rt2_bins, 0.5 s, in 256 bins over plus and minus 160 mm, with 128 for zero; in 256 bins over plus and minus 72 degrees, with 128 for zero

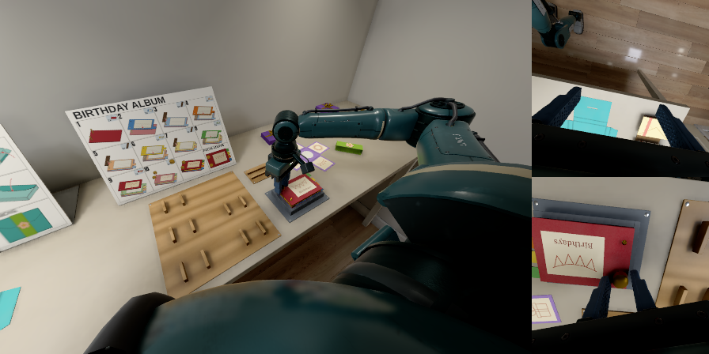R 399 -298 55, -1 0 -100, -33 95 0, 30. L 164 571 236, 0 0 -100, 0 100 0, 110. Base. Head -33 44. Camera 98 -44 472, 61 -39 -69, -54 -84 0

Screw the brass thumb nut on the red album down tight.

0 128 128 128 129 127 234 185 128 128 128 128 128 128 0 128 128 128 128 128
